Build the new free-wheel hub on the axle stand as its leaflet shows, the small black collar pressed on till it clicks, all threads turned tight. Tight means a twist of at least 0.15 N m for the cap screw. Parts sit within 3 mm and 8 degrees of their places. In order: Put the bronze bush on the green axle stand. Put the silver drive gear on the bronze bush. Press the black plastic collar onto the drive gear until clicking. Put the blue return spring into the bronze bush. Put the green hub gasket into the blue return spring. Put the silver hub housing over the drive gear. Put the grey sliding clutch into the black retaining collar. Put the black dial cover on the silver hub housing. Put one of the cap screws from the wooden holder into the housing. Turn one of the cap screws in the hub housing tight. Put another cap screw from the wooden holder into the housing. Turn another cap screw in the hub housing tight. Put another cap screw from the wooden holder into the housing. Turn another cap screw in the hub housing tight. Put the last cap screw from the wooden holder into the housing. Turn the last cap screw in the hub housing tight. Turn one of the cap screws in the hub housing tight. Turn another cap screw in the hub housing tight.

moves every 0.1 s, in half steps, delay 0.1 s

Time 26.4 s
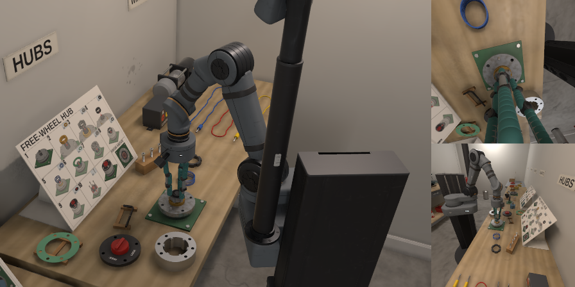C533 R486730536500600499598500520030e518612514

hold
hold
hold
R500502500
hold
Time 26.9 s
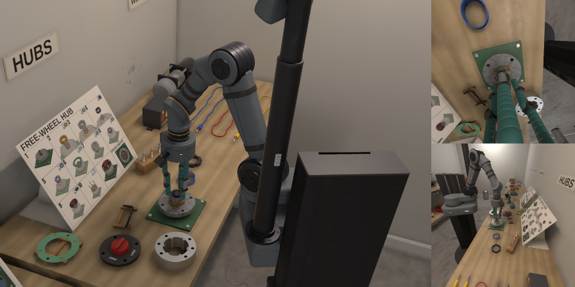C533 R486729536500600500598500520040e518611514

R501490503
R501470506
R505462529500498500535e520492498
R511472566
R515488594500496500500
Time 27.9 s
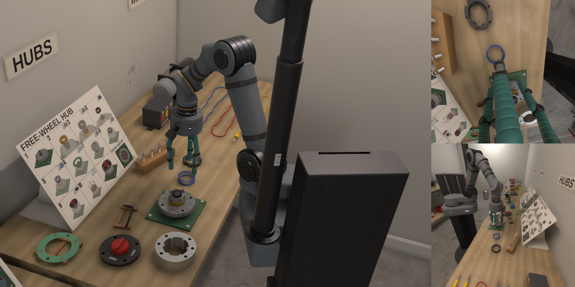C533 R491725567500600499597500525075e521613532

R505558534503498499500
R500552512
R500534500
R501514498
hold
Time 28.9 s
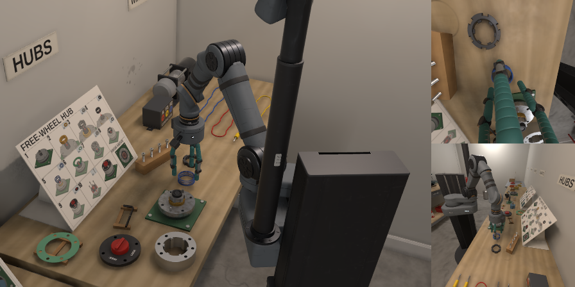C533 R492740576501600500596499527075e515622545

R499520497
hold
R500502500
hold
hold
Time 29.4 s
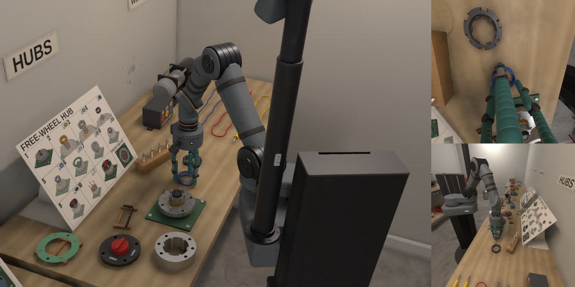C533 R492745575501600500596499527060e514624547

hold
hold
R501484498
R499464494
R497444479499494502500
R496434457500488500500
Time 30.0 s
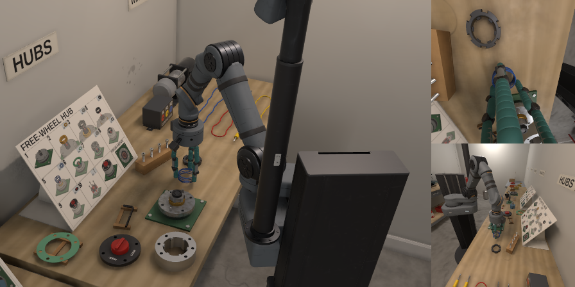C533 R492738573500600500596500528059e516620543

R491438435500484500500
R488448417500480500500
R487452412498478499500e517472416
R488452410498478499500
R488452413498478499500
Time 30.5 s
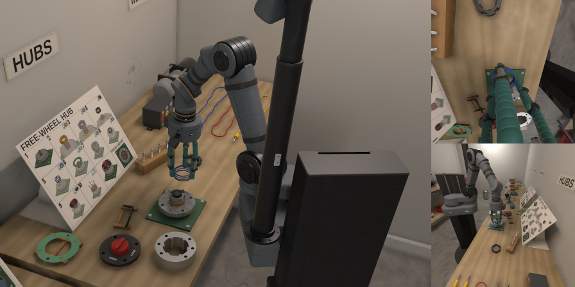C533 R489724555500600500590500543059e520612526

R489460415498478499500
R489486430498482499500
R492516445498486499500
R495532471
R498534492500498500500
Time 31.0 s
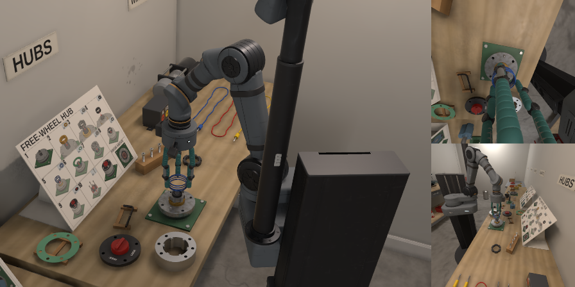C533 R487721536500600500582500558059e523609511

R500522500
hold
hold
hold
R501518503
R498534503
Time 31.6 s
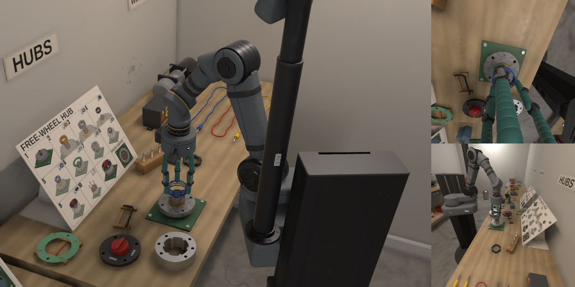C533 R487724536500600500582500558059e522609512

R498536503
R499528502
R500526500
R500522500
R500514500
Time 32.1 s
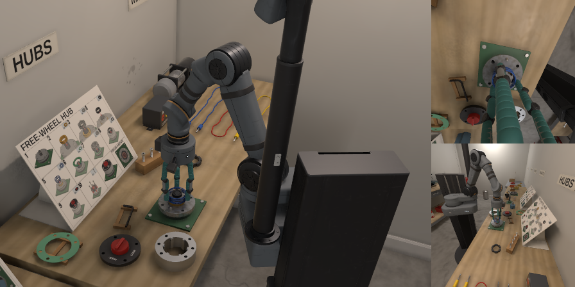C533 R486733536500600500582500558059e516612515

hold
hold
hold
R500500500500500500509
hold
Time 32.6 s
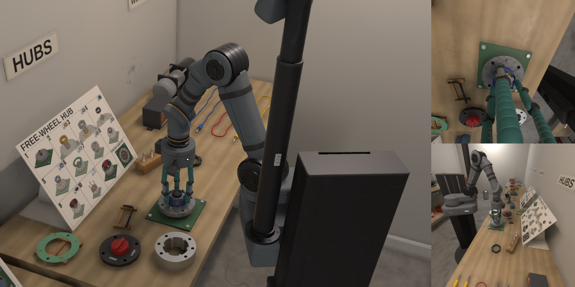C533 R486734536500600500582500558059e515613516

hold
hold
R500492500
R500476500
R500456500
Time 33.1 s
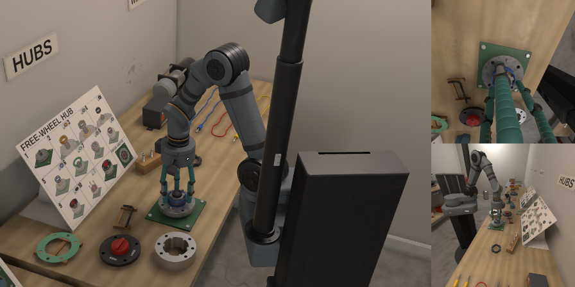C533 R486733536500600500582500558068e516613516

R500436500
R500420500
R500410500
R500412500
R499418502
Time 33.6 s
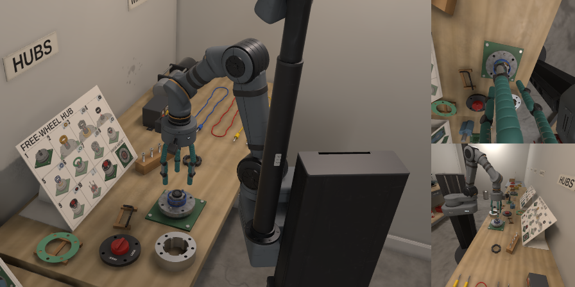C533 R486713536499600500582500558068e526607509

R499434502
R500452500
R500472500
hold
hold
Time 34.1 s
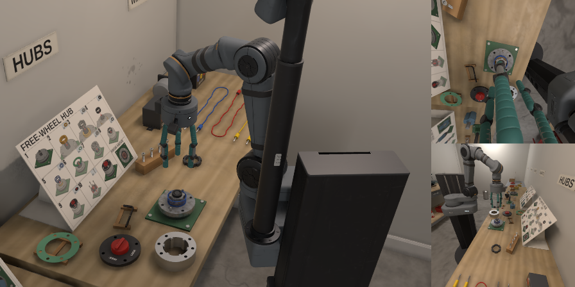C533 R486700536500600500582500558068e533605506

R500500500
hold
B498500504
B494502517
B489506535
B484509551
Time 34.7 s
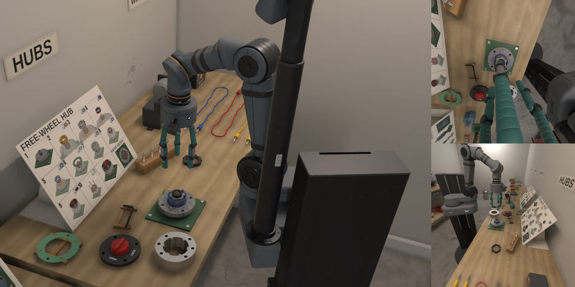C533 R486700534500600500581500559068e532605504

B480510561
B480512564
B482513560
B485510550
B490507535
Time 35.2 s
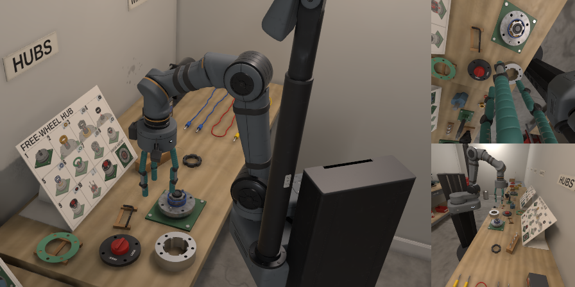C533 R474700500500600500566500575068e526605482

B496504517
hold
hold
hold
hold
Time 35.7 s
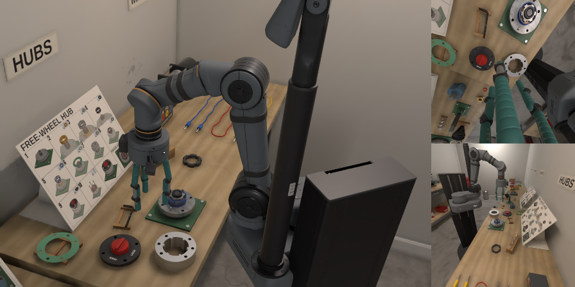C533 R471700491500600500561500579068e525605476

hold
hold
hold
hold
R484510499500494500540
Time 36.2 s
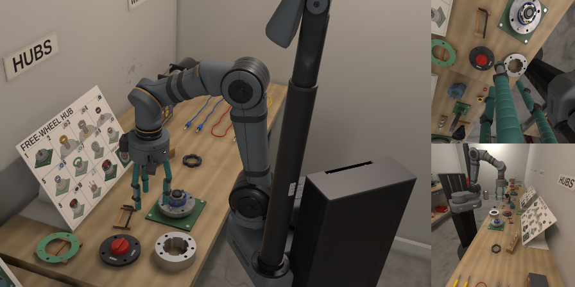C533 R471700491500600500561500579068e525605476

R463522498500486500540
R440536498500478500540
R421546498500470500540
R409552498500466500540
R405556498499464502538
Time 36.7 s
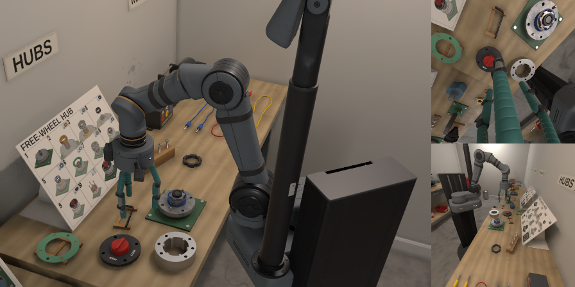C533 R460707490501600500548500588090e512609479

R403556497500462504500
R403556497500462504500
R402556495501462503500
R401558497501462503500
R401558497498462503500
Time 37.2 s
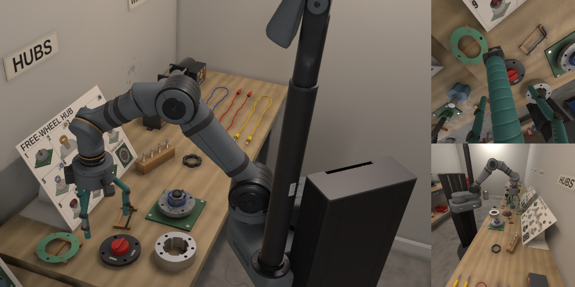C533 R432723489502600500512499599128e482627484

R402556498498464503500
R409554498500466504500
R418554499500470504500
R443548497500478504500
R469538500501488503500
